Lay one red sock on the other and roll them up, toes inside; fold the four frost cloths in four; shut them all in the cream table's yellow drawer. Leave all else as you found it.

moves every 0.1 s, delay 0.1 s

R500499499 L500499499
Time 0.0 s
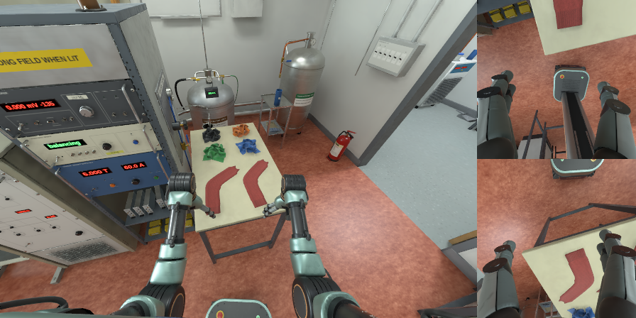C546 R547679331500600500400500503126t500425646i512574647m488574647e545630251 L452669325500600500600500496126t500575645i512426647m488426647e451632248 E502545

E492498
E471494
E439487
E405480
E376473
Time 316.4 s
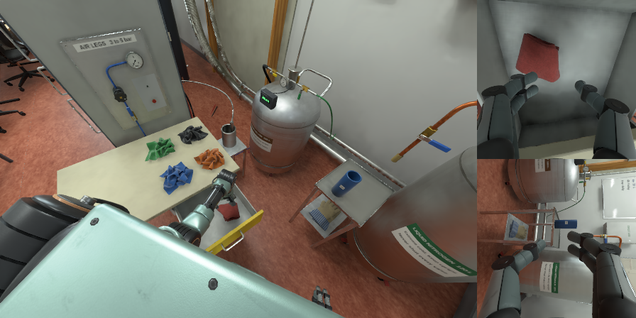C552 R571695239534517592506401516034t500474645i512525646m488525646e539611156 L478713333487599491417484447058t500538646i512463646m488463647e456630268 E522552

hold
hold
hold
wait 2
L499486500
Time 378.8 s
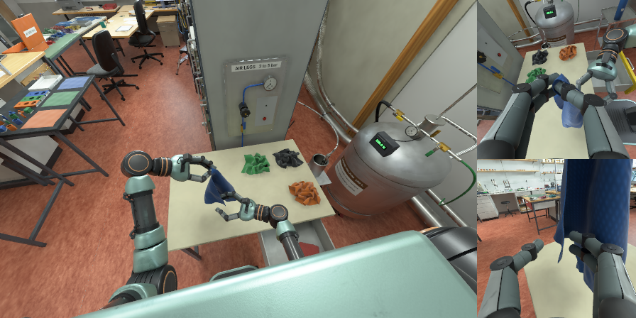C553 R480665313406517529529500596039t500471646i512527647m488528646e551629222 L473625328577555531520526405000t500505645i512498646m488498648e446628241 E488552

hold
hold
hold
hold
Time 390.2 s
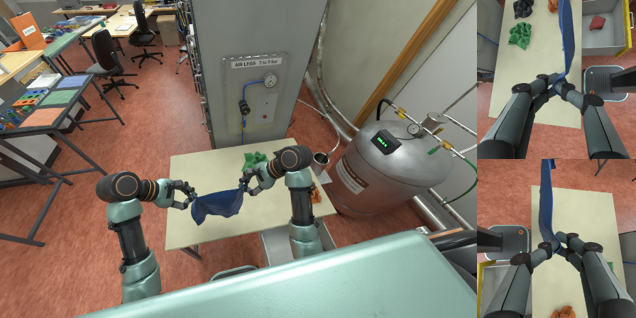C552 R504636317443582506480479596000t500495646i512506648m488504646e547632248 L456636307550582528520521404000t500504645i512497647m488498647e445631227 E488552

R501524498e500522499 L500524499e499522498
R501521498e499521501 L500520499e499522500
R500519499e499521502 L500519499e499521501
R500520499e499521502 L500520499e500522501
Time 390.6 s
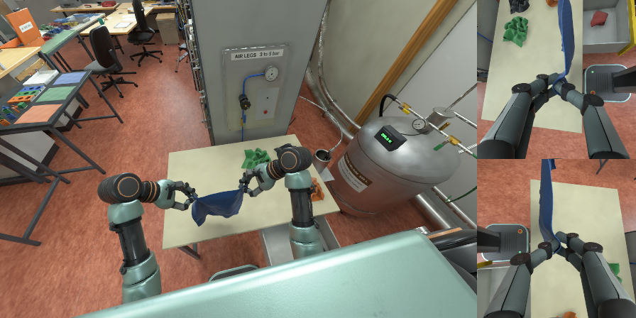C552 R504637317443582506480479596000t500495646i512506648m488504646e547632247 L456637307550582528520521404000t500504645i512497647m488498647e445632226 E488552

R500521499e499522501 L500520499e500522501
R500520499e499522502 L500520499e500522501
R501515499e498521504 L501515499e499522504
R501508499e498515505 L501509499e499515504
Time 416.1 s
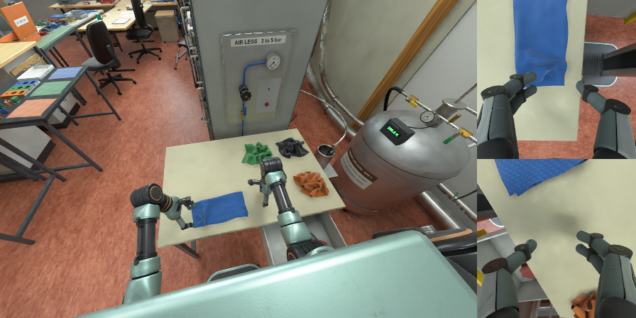C553 R529687330501600493502507600061t500460645i512539646m488539646e546630257 L447676304538592505521497402062t500540646i512461647m488461647e442632224 E488552

R498498504500485500500
R498499503500490500500
R499499501500495501500
hold
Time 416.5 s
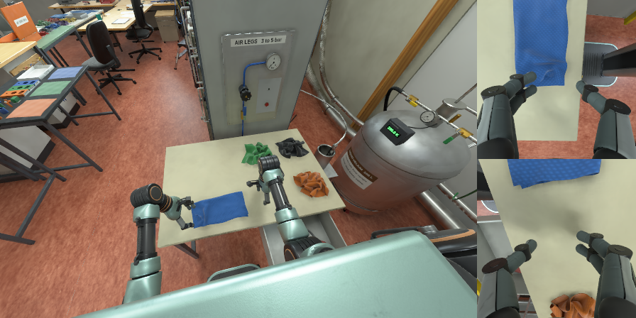C553 R528687332502600493481508598061t500460645i512539646m488539646e544630259 L447676304538592505521497402062t500540646i512461647m488461647e442632224 E488552

R501499499501500500500
hold
hold
R494497500500496502500
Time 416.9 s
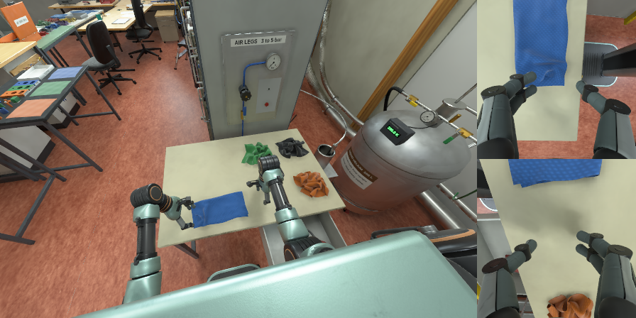C553 R528687333502600493479507598061t500460645i512539646m488539646e544630259 L447676304538592505521497402062t500540646i512461647m488461647e442632224 E488552

R489495501501491504500
R484493501502487505500
R482493501503485506500
R481493500503483507500
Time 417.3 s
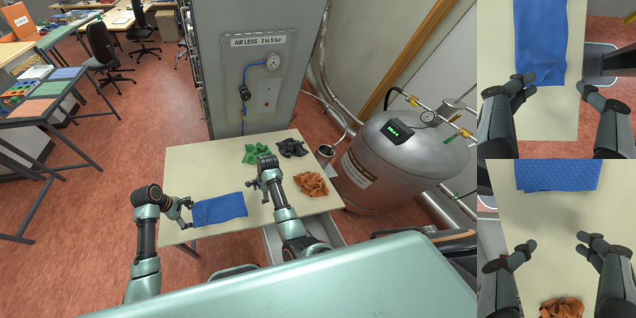C553 R524685333498600495469504595061t500460645i512539646m488539646e543629258 L447677304538592505521497402062t500540646i512461647m488461647e442632224 E488552

R481493500503483508500
R482494499503483508500
R484495499503483507500
R485497498503483507500
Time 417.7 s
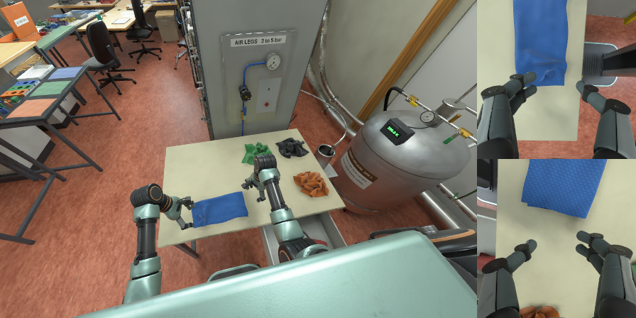C553 R516683334489599497447496585061t500460645i512539646m488539646e540629258 L447676304538592505521497402062t500540646i512461647m488461647e442632224 E488552

R485497498503483508500
R485497498503483508500
R486498498503483507500
R487498497503483507500
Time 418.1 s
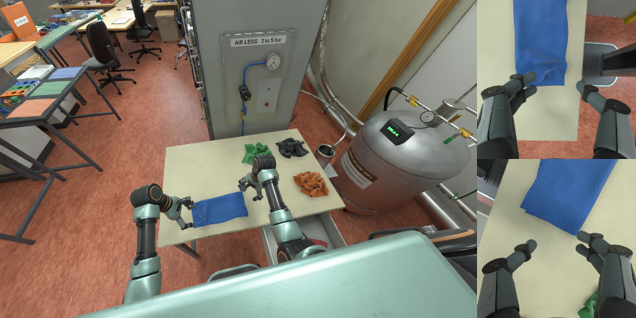C553 R510682333479598498429487569061t500460645i512539646m488539646e539629257 L447676304538592505521497402062t500540646i512461647m488461647e442632224 E488552

R488499497503483508500
R489499497503483508500
R490499498503483507500
R490499498503484507500
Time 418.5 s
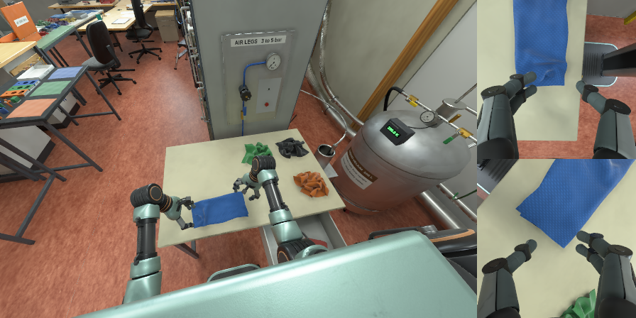C553 R504682332470595495417476550061t500460645i512539646m488539646e540629257 L447676304538592505521497402062t500540646i512461647m488461647e442632224 E488552

R491499497504484507500
R492500495505484508500
R493500494506484508500
R494502492506484508500
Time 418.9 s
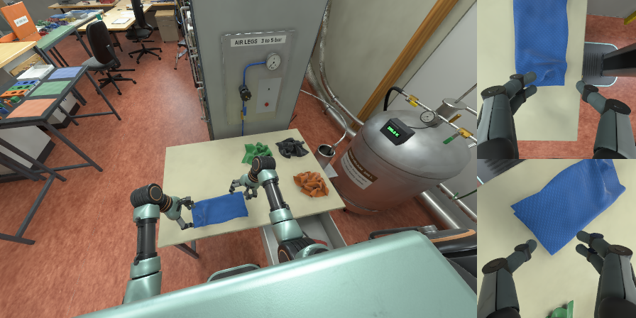C553 R500682331462592493410465528061t500460645i512539646m488539646e540629258 L447677304538592505521497402062t500540646i512461647m488461647e442632224 E488552

R495503490507484508500
R496505489507485508500
R496507490507485508500
R496509492506485508500
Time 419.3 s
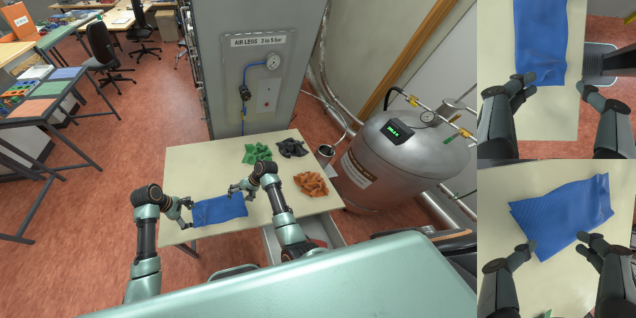C553 R498683328454588492411454504061t500460645i512539646m488539646e543630255 L447676304538592505521497402062t500540646i512461647m488461647e442632224 E488552

R497511495506486507500
R498515497504490505500
R499517498
R499512499
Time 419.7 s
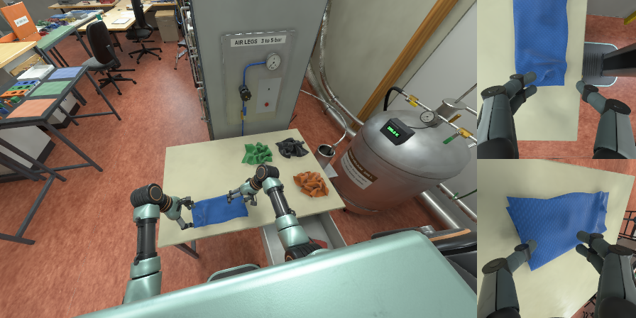C553 R496688326447584489417446484061t500460645i512539646m488539646e545630255 L447677304538592505521497402062t500540646i512461647m488461647e442632224 E488552

hold
hold
hold
R503501499500500498500t500497500
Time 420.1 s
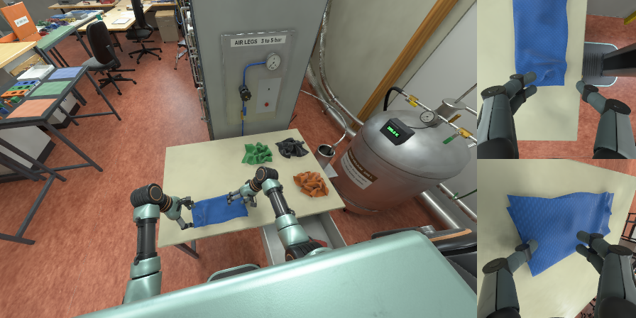C552 R496691326447584489418446483060t500462645i512539646m488539646e545630256 L447676304538592505521497402062t500540646i512461647m488461647e442632224 E488552

R507501500501500496500
R513501501501500493500
R519502502502500491500t500496501
R524503504502500489500t500495501
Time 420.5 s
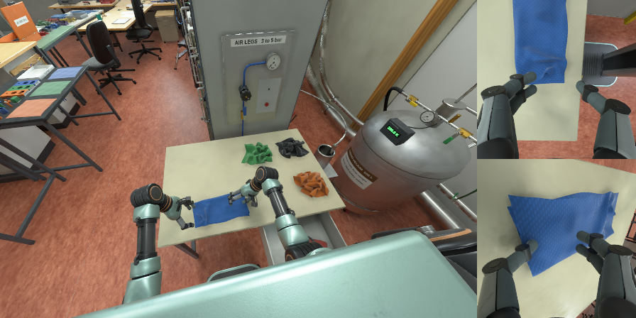C552 R498691326451587490415450482060t500462645i512539646m488539646e545630256 L447677304538592505521497402062t500540646i512461647m488461647e442632224 E488552

R528504504503500486500
R531505505503501484500
R532505505503501484500t500495501
R532505505503500484500t500494501
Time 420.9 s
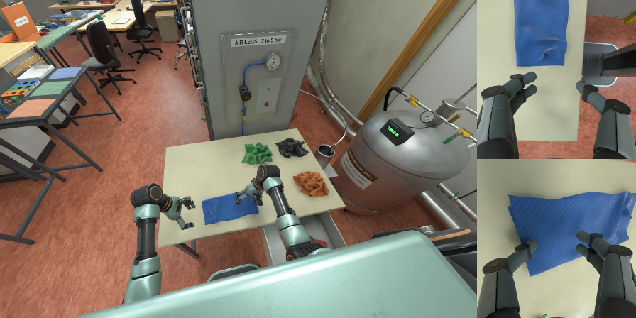C552 R509693329468594493408467480060t500461645i512539646m488539646e546631255 L447676304538592505521497402062t500540646i512461647m488461647e442632224 E488552

R531506505503500484500
R527506504503500486500
R522505503502500487500
R516505501502500489500
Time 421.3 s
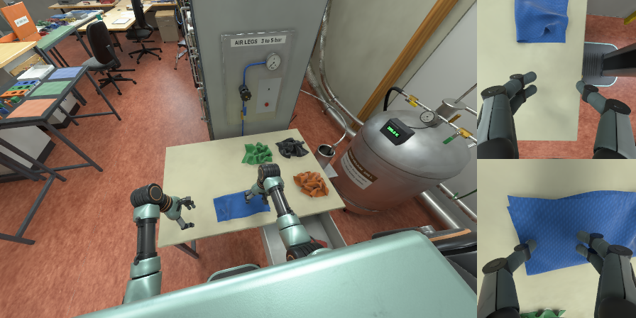C552 R521694331488599498403488479063t500459646i512539646m488539646e546631255 L447677304538592505521497402062t500540646i512461647m488461647e442632224 E488552

R510505501502500491500
R505503499501500494500
R502502499t500498499i500499500m500499500
R502502499t500504499i500496500m500496500
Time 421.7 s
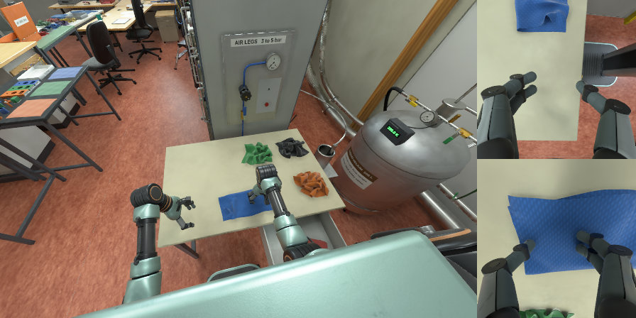C552 R526696332501600500402501479065t500457646i512539646m488539646e544630255 L447677304538592505521497402062t500540646i512461647m488461647e442632224 E488552

Rt500510499i500493500m500493500
Rt500513498i500490499m500490499
Rt500509499
Ri500493500m500494500
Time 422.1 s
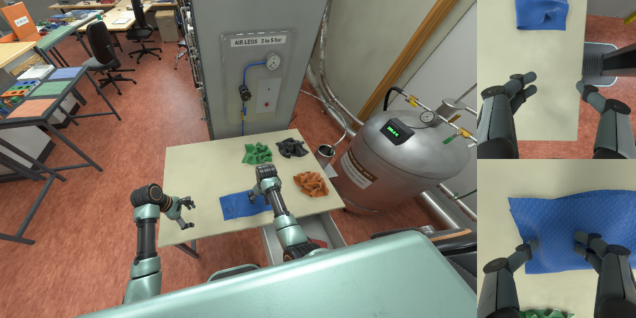C552 R526696332501600500402501479052t500465645i512534646m488534646e544630255 L447677304538592505521497402062t500540646i512461647m488461647e442632224 E488552

Rm500496501
hold
Rt500500501
hold
Rt500507499i500494499m500494499
Rt500517495i500487497m500487497
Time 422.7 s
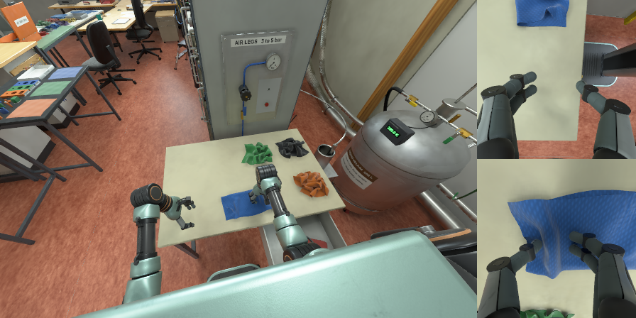C552 R526696332501600500402501479041t500469645i512528646m488527646e544630255 L447676304538592505521497402062t500540646i512461647m488461647e442632224 E488552

Rt500524492i500481495m500481495
R501500499500501500500t500520493i500483496m500483496
Rt500514496i500487497m500487497
Rt500508498i500490498m500490498
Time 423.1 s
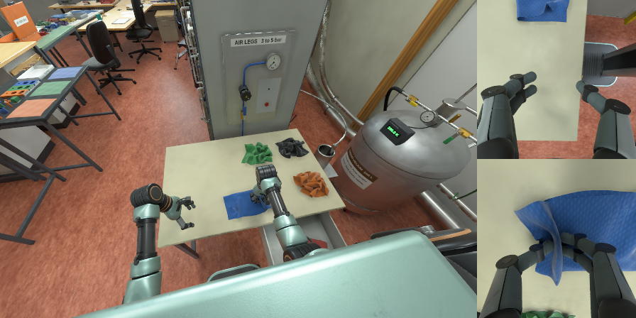C553 R526696332502600500402502479003t500491638i512511642m488511642e544630255 L447676304538592505521497402062t500540646i512461647m488461647e442632224 E488552

Rt500508498i500491498m500490498
Rt500510497i500490498m500489497
Rt500511496i500490497m500489496
Rt500512495i500489496m500488495
Rt500513494i500488495m500487495
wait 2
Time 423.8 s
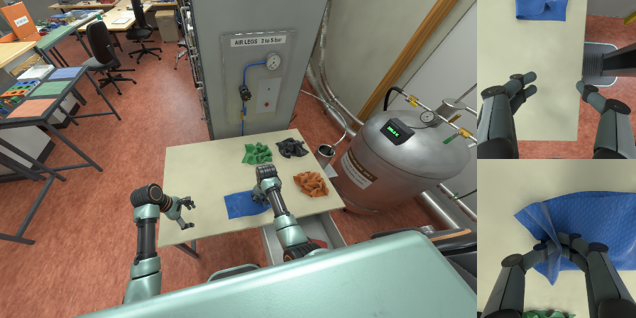C552 R526696332501600500402501480000t500492641i512507644m488507644e544630255 L447677304538592505521497402062t500540646i512461647m488461647e442632224 E488552

Rt500514494i500487495m500487494
R500500499
Rt500514493m500486494
R500500499500500501500t500515493i500486494
Rt500515492
Rm500485493
Rt500516492i500486493
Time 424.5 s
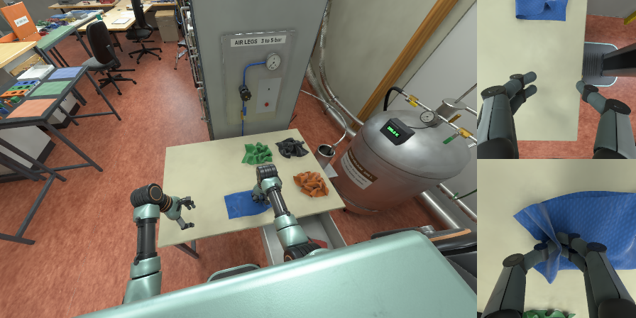C552 R526696332501600500402501480000t500492642i512506645m488507645e544630255 L447676304538592505521497402062t500540646i512461647m488461647e442632224 E488552

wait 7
R501494499
R501487499
R500479499
R500475499i500485493m500485493
R500478499
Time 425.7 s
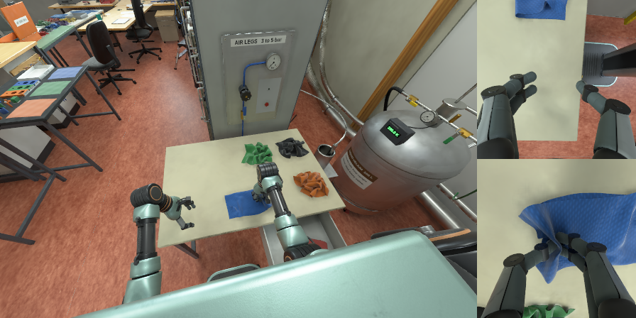C553 R526691332501600500402501480000t500493642i512506645m488506645e544630254 L447676304538592505521497402062t500540646i512461647m488461647e442632224 E488552

R500484499
R500492499
hold
R500499499
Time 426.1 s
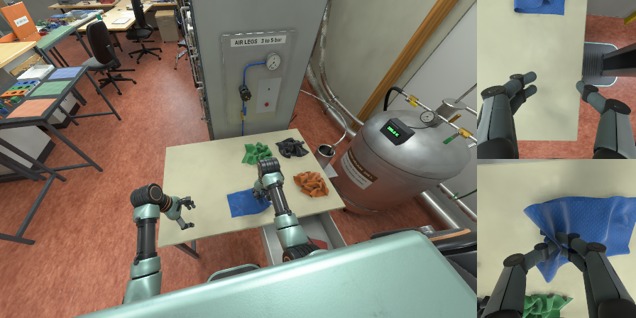C553 R526685332501600500402501480000t500492642i512506645m488506645e543630254 L447676304538592505521497402062t500540646i512461647m488461647e442632224 E488552

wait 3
R500498500
R500494500e500495501 L500495499e500495501
R500486499e501487501 L500487499e500487501
R500478499e500480500 L500478499e500480501
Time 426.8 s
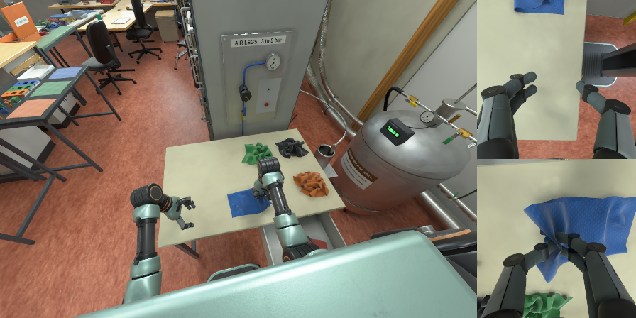C553 R526685332501600500402501480000t500492642i512506645m488506645e543631254 L447676304538592505521497402062t500540646i512461647m488461647e442633224 E488552

R500473498e500478501 L501472499e500478501
R501473499e500478501 L501472499e500478502
R501475499e500478501 L500475499e500478501
R500478499e501478501 L500478499e499478501
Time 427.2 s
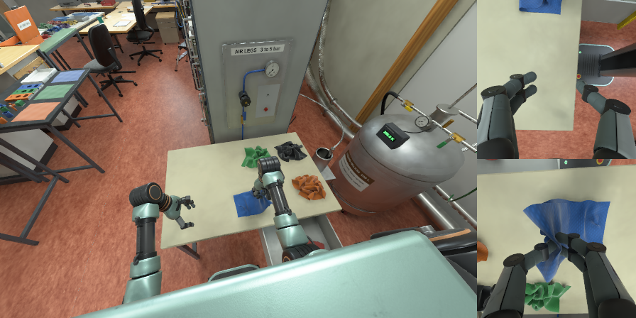C552 R526683332501600500402501480000t500492642i512506645m488506645e543631254 L447675304538592505521497402062t500540646i512461647m488461647e442633224 E488552

R500483499e501478501 L500483499e499478500
R500490499e501484501 L500490499e500484500
hold
hold
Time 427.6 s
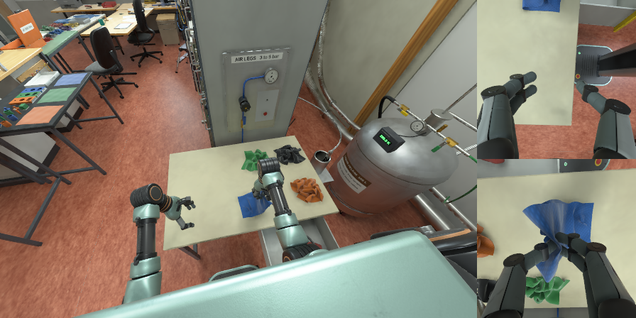C552 R526685332501600500402501480000t500492642i512506645m488506645e543631254 L447677304538592505521497402062t500540646i512461647m488461647e442632224 E488552

hold
hold
R502492499500504500500
R505485499500509500500
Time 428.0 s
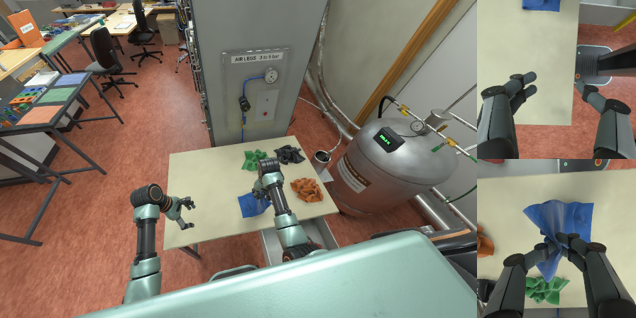C553 R526685332501600500402501480000t500492642i512506645m488506645e543630254 L447677304538592505521497402062t500540646i512461647m488461647e442632224 E488552

R508478499501514501500 L501499499
R509475498500517501500
R510474496500518500500
R510476496500518500500
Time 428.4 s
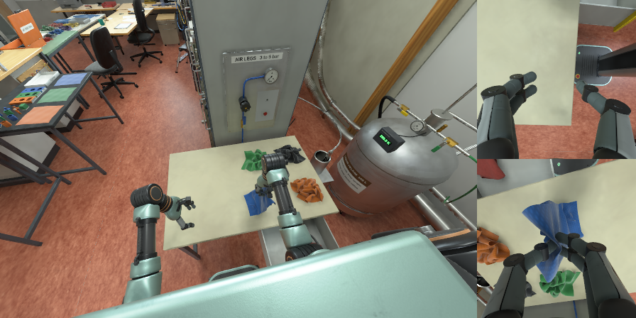C553 R529676332500600500400500500000t500492642i512506645m488506645e545631254 L447677304538592505521497402062t500540646i512461647m488461647e442632224 E488552

R511480495500518500500
R511482494500519500500
R511485492501519501500
R512486491502518501500t500516491m500485493
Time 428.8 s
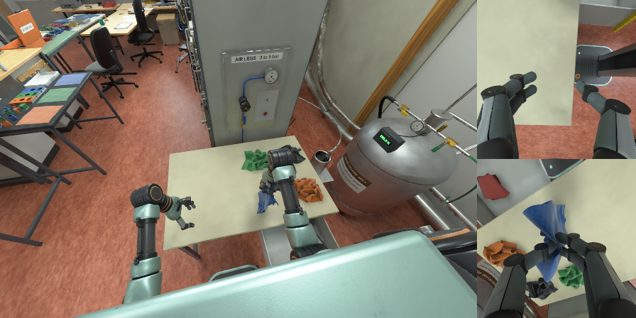C553 R533668330500600501403499526000t500493642i512506645m488506645e549631254 L447677304538592505521497402062t500540646i512461647m488461647e442632224 E488552

R513487489502518501500
R512487488501518501500
R512489487501518501500
R513490486502518501500
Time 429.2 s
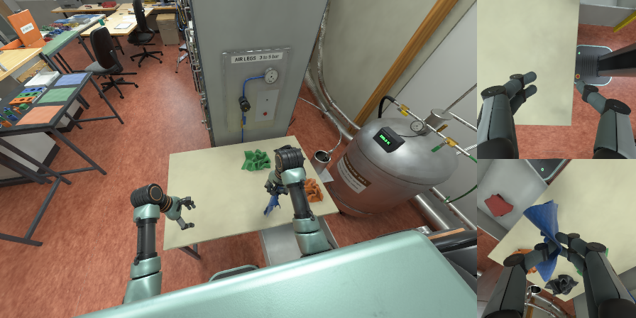C552 R538663326499600503413497550000t500493642i512506645m488505645e555632251 L447676304538592505521497402062t500540646i512461647m488461647e442632224 E488552

R512492485502518501500
R512493483502518501500
R511495483502518502500
R511497482502518502500
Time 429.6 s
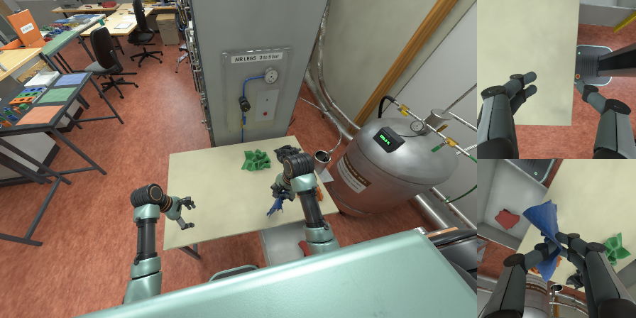C553 R543660320498600507429494570000t500493642i512506645m488505645e562632246 L447677304538592505521497402062t500540646i512461647m488461647e442632224 E488552

R511498481501518502500
R510499479501518502500
R510499478502518502500t500517491
R510499476502519502500
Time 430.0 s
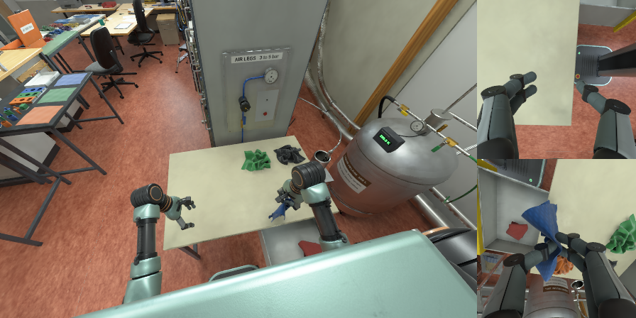C553 R548660312497600510450490586000t500493642i512506645m488505645e572630238 L447677304538592505521497402062t500540646i512461647m488461647e442632224 E488552

R510498475502518503500
R510499474502518503500i500485493
R508499478501514502500
R505499484501510501500
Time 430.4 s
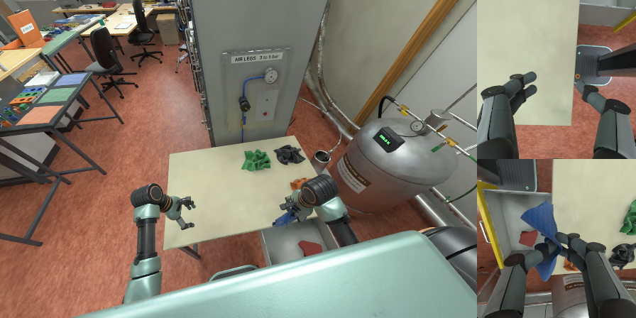C552 R552660303497599513473487595000t500493642i512506645m488505645e585625227 L447676304538592505521497402062t500540646i512461647m488461647e442632224 E488552

hold
R500499497500502500500
hold
hold
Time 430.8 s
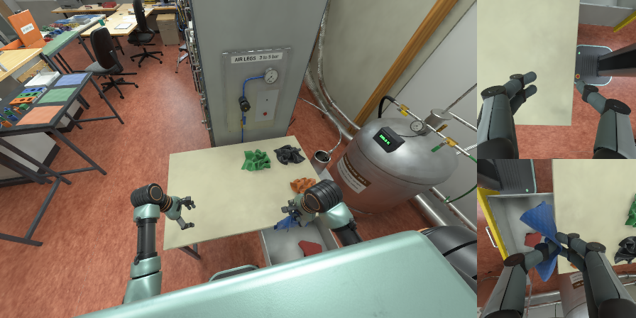C552 R553659300497599514480486597000t500493642i512506645m488505645e589622224 L447677304538592505521497402062t500540646i512461647m488461647e442632224 E488552

L500499499
hold
hold
hold
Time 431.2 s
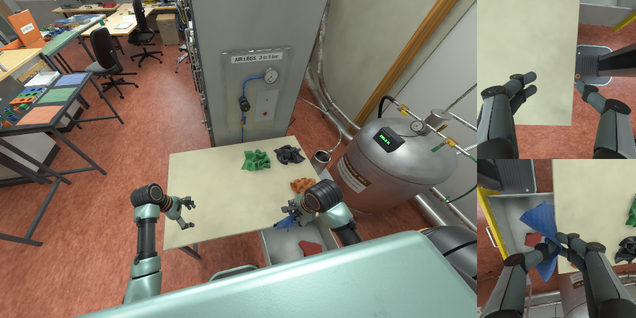C552 R553659300497599514480486597000t500493642i512506645m488505645e589622224 L447677304538592505521497402062t500540646i512461647m488461647e442632224 E488552

hold
hold
hold
hold
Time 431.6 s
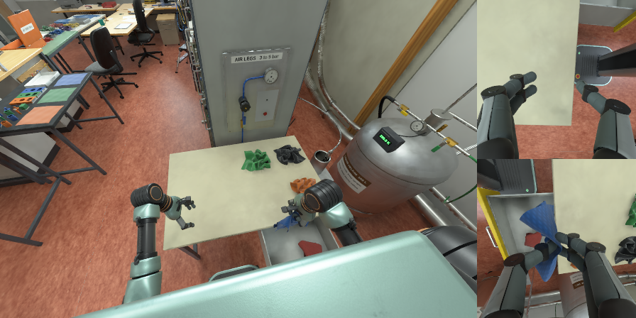C552 R553659300497599514480486597000t500493642i512506645m488505645e589622224 L447677304538592505521497402062t500540646i512461647m488461647e442632224 E488552

hold
hold
hold
R500507496
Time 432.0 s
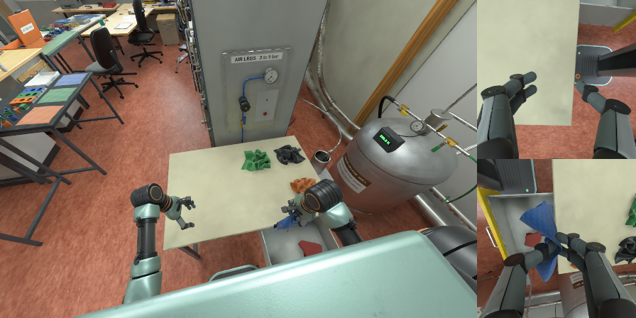C552 R553659300497599514480486597000t500493642i512506645m488505645e589622224 L447677304538592505521497402062t500540646i512461647m488461647e442632224 E488552

R501515493
R501522492
R501526493
R501528495
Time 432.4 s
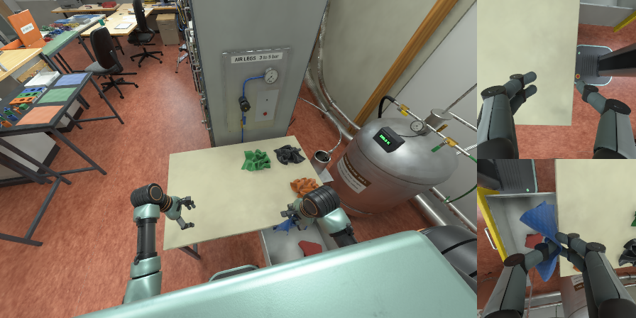C552 R553666298497599514480486597000t500493642i512506645m488505645e587622219 L447676304538592505521497402062t500540646i512461647m488461647e442632224 E488552

R501527496
R500526498
R499526500
R498527505499500500500
